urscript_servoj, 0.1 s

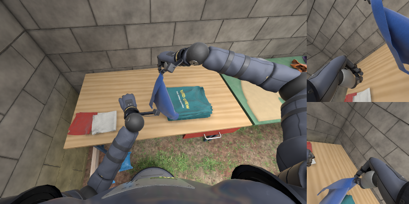R joints 77 46 -79 110 54 -49 36, 580 -85 1203, 21 16 -97, 78 57 26, 0, tips 11 40 125, 17 50 125, 6 45 63, -10 43 56, -22 42 51. L joints 1 2 -37 117 -47 -74 43, 495 87 1060, 42 19 -89, -88 -17 -45, 0, tips 15 -37 124, 24 -51 126, 6 -51 126, -10 -40 66, -21 -39 59. Torso joints 896. Base. Head -5 55. Camera 122 -7 1596, 57 -5 -82, -9 -100 0
servoj([1.3367, 0.8103, -1.3758, 1.9199, 0.9479, -0.8537, 0.6300]) # right
rq_move(255) # right
set_thumb([0.011, 0.040, 0.125]) # right
set_index([0.017, 0.050, 0.125]) # right
set_middle([0.006, 0.045, 0.063]) # right
set_ring([-0.010, 0.043, 0.056]) # right
set_little([-0.022, 0.042, 0.051]) # right
servoj([0.0201, 0.0328, -0.6475, 2.0409, -0.8213, -1.2975, 0.7496]) # left
rq_move(255) # left
set_thumb([0.015, -0.037, 0.124]) # left
set_index([0.024, -0.051, 0.126]) # left
set_middle([0.006, -0.051, 0.126]) # left
set_ring([-0.010, -0.040, 0.066]) # left
set_little([-0.021, -0.039, 0.059]) # left
set_torso([0.896])
set_base([0.000, 0.000, 0.0000])
set_head([-0.0875, 0.9604])

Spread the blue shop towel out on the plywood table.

set_thumb([0.019, 0.074, 0.108]) # right
set_index([0.024, 0.018, 0.107]) # right
set_middle([0.006, 0.044, 0.063]) # right
set_little([-0.021, 0.041, 0.051]) # right
servoj([0.0204, 0.0492, -0.6871, 2.0050, -0.8553, -1.3003, 0.9590]) # left
set_thumb([0.015, -0.042, 0.124]) # left
set_index([0.023, -0.051, 0.126]) # left
set_base([0.000, 0.000, -0.0001])
set_head([-0.0852, 0.9599])
